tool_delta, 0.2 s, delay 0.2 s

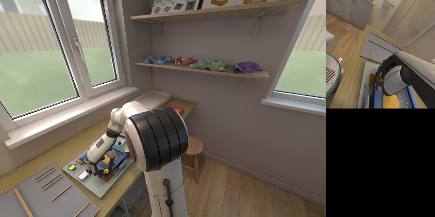R -291 589 406, 1 100 0, -77 0 -64, 17, tips 20 48 175, 34 86 177, 8 86 177, -14 57 90, -30 56 81. Base. Camera 1452, 0 49 87, 100 0 0

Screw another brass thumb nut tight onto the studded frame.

R502500498500499585484t504515496i499494498m500492497r500501493l500502494 B500500500
